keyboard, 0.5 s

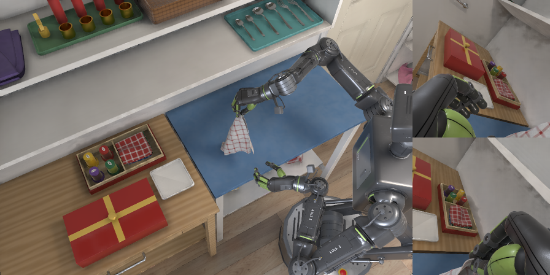R 88 1066 795, -29 96 2, -96 -29 5, 0, tips 14 39 125, 22 49 125, 4 49 126, -13 47 122, -27 49 109. L 178 1194 622, -53 25 81, 84 -1 55, 40, tips 15 -20 124, 21 -74 125, 4 -75 125, -12 -75 122, -27 -77 109. Base. Camera 2206, -3 84 54, 100 4 0

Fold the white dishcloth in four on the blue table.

R> d12 r42 s21 q3 l6
